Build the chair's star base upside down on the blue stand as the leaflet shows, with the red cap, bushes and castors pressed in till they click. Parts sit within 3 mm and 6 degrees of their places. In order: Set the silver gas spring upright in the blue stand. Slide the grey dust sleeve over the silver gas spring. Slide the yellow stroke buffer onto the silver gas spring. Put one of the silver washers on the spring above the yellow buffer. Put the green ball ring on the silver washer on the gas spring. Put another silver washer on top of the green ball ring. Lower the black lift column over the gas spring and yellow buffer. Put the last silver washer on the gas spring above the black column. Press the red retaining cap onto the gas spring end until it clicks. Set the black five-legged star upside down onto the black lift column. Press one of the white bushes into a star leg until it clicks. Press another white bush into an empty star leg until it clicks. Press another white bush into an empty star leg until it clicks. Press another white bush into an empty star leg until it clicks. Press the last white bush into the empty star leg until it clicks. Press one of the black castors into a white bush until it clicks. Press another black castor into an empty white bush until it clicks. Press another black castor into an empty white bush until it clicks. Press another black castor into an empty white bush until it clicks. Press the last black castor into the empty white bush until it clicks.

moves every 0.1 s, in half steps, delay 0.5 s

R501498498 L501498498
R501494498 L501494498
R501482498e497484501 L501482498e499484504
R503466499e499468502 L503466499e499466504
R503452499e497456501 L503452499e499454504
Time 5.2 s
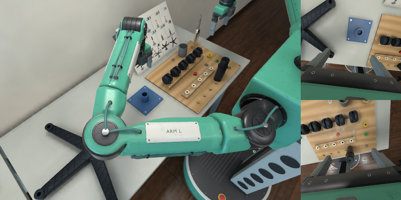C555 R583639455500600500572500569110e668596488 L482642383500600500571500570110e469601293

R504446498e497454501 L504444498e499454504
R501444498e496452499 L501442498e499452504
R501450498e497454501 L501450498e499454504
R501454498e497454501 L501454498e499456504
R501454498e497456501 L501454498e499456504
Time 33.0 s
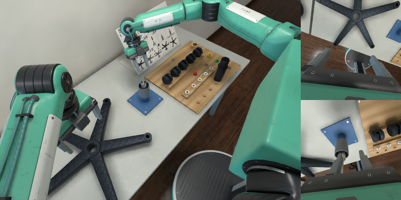C555 R490666420524592470584496554044e571598442 L448616302500600500553500585110e457574211

R595516552509522501500
R596516554509522501500e594496510
R594518553509520501500e596494504
R594516553511520502500e592500499
R594516551511522502500e593500495
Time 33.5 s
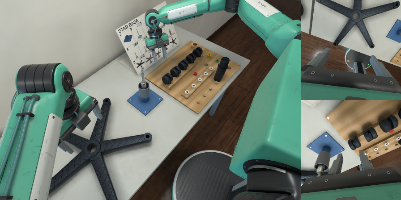C555 R512669434517595474592494538044e593597450 L448616302500600500553500585110e457574211

R595516552509522501500
R594516553509522501500
R594516553509522501500
R594516553511522502500
R594516553511520502500
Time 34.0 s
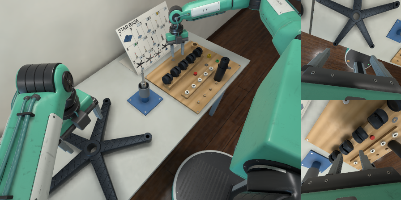C555 R537674449511597479598493518044e621597452 L448616302500600500553500585110e457574211

R594518553511520502500
R593518552509522501500
R593524552509522501500
R589532550511522502500
R575548543511520502500
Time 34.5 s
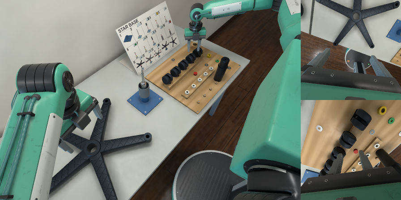C555 R564679465505599487600494495044e649598446 L448616302500600499553500585110e457574211

R555564532509520501500
R529564517507516500500
R505552503506510502500
R493530496504504501500
R498510496
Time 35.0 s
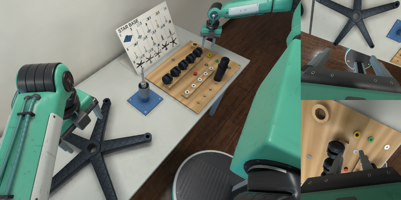C555 R589686479501600495597497475044e664598440 L449616303500600499553500585110e457574211

hold
hold
R499514497
R501528496
R501530496
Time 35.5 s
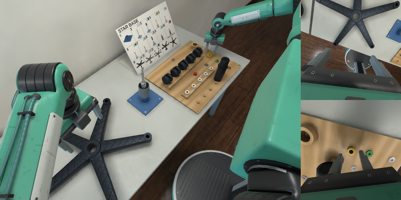C555 R593700482501600500594499466044e662599441 L448616303500600499553501585110e457574212

R501520498500502500500
R501508498
hold
hold
R499498497500500500460
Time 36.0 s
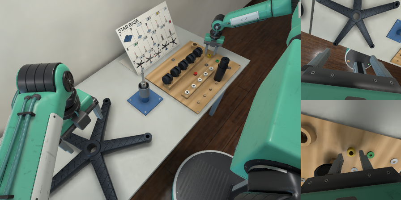C555 R593703482501600500594499466044e661599441 L449616302500600499553501585110e457574212

R499498497500500500460
R501498498500500500460
hold
hold
hold
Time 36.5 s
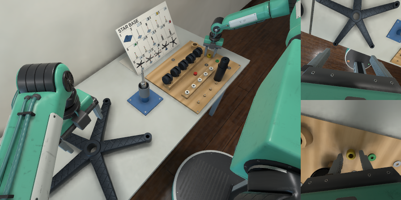C555 R594706482501600500594499465044e660600442 L449616303500600499553501585110e457574212

R499470497500496500500
R496438495500492500500
R486412486500486500500
R473402475500482500500
R457404464500480500500
R443416455500480500500
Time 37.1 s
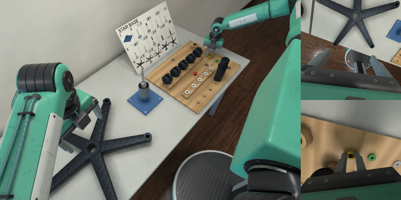C555 R593704482501600500594499466023e660600442 L448616303500600499553501585110e457574211

R433430446500480500500
R426442438500480500500
R422452436500480500500e453498527
R419458434500480500500e442492529 Le500498500
R417460433500480500500
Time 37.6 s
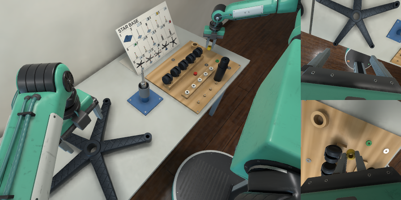C555 R586683476501600500598499479023e665597439 L449616302500600499553501585110e457574211

R417460433500480500500
R419462431498480499500
R417464433498480499500
R419464434500480500500
R419462434500480500500e413486519
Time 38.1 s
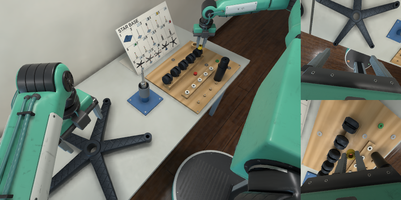C555 R564669459501600501600499499023e653596445 L448616302500600499553501585110e457574211

R417462433499480502500e408484515
R419464434500480500500e404480510
R419464434500480500500
R419462434500480500500
R419460434499482502500
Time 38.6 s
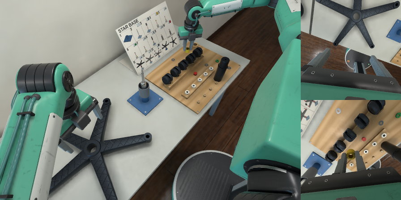C555 R544660443502600500599498516023e637595450 L448616303500600499553501585110e457574211

R419462434499480502500
R419464434499480502500
R417464433500480500500e393480477
R419466434500480500500e401476472
R419468434500480500500
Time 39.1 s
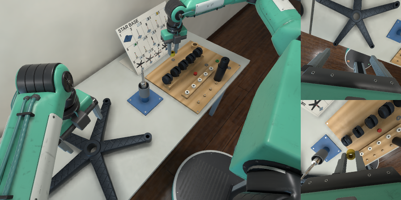C555 R521651426502600500594498534023e612590452 L448616302500600499553500585110e457575211

R421478438501482503500
R430490443501484503500
R455510463500488500500
R479522481500492500500
R496518495
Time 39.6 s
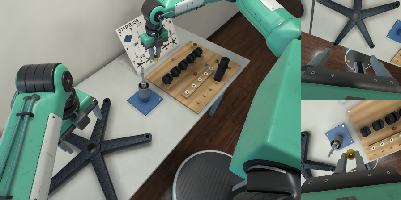C555 R497641407502600500585498552023e580584445 L448616302500600499553500585110e457574211

hold
hold
hold
hold
hold
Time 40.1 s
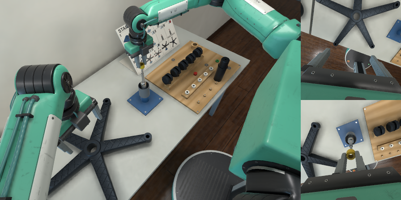C555 R486643398502600500580499560023e567585440 L448616302500600500553500585110e457574211

R503498502
R505500503
hold
R504500501
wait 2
R502510501499500502500
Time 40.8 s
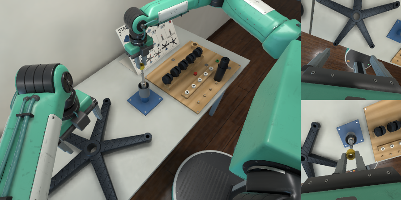C555 R486643398501600500580499560023e568585440 L448616302500600500553500585110e457574211

R501520503496500502500
R502526504
R501526503
R503526499
R503526499
R503526499
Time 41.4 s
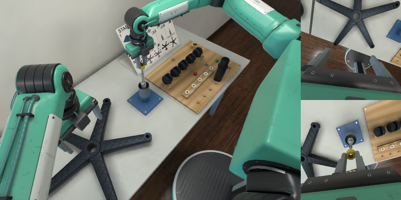C555 R486645399501600500580500560023e568587441 L448616302500600500553500585110e457574211

R503528499
R503542499
R503554499e491524496
R502558501e491522496
R503552499
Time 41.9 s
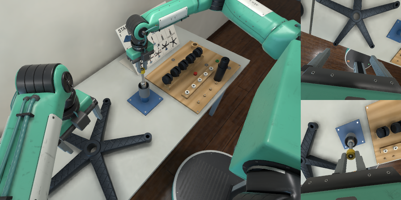C555 R486652399501600499580500560023e568590441 L448616302500600500553500585110e457574211

R501538498
R503522499
R502508501
hold
hold
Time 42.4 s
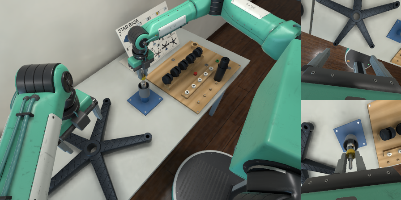C555 R486665399501600499580500560023e567596441 L448616302500600500553500585110e457574211

hold
R502500501
hold
hold
hold
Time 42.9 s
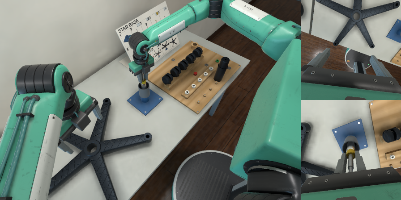C555 R486669399501600499580500560023e567597440 L448616302500600500553500585110e457574211

R503498499
hold
hold
hold
R502498501500500500515
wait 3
R503494499
R503478499
R507462497
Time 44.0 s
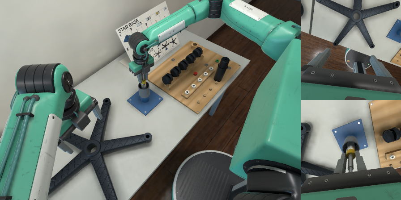C555 R486669399501600499580500560038e567597440 L448616302500600500553500585110e457574211

R521468487
R538484482500500500504
R563502496502502501500
R579516519
R578530549500502500500
R565538575
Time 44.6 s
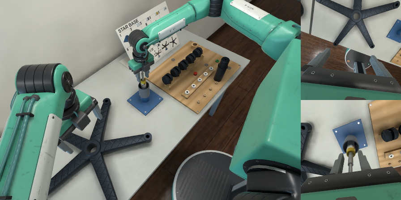C555 R486664399501600499580500560038e568595441 L448616302500600500553500585110e457574211

R551542589
R541542593501502498500e559508516
R539540593
R538540595500502500500
R538542595500502500500
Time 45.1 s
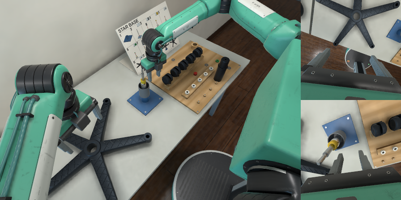C555 R503668404500600500581500559042e585597448 L448616302500600500553500585110e457574211

R535540595
R535542595503502499500
R536540594
R539540593502502501500
R536540594
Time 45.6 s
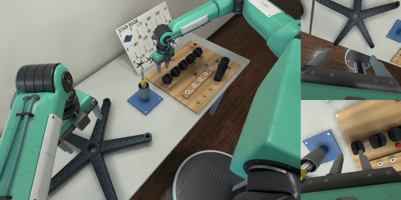C555 R514679429501600499582500558042e601600452 L448616302500600500553500585110e457574211

R538542595500504500500e510512499
R537540592e503512499
R536538587e501512498
R532532572503502499500
R524524547
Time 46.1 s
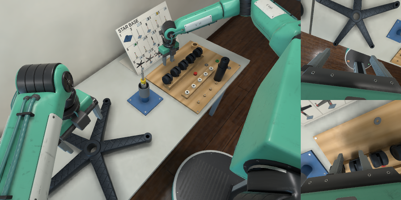C555 R522690452501600500582499557042e609604452 L448616302500600500553500585110e457574211

R514518522
R506508506
hold
hold
hold
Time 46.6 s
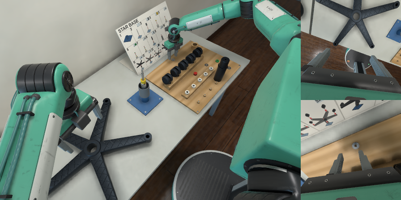C555 R532701477502600500584499555042e612607452 L448616303500600499553501585110e457574211

hold
hold
R499496497
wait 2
R499500497
R499514497
R499530497499500502500
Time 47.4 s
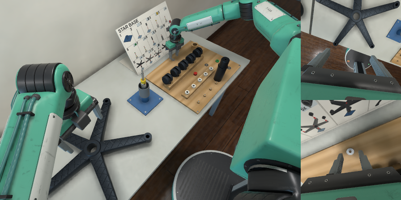C555 R534703478502600500584499555042e612608452 L448616302500600499553500585110e457574211

R501532498
R501520498
R501508498
hold
R501500498500500500460
